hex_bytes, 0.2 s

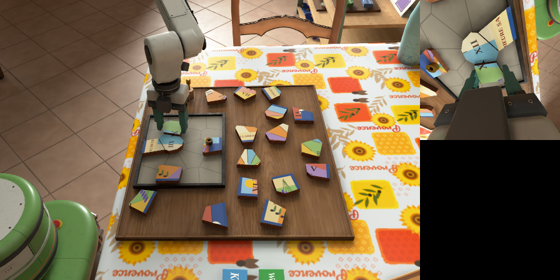R -132 719 845, -1 100 0, -97 -1 24, 55. Base. Camera 759, -3 68 74, 100 4 0

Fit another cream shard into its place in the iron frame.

8027FE840800800800845800800800
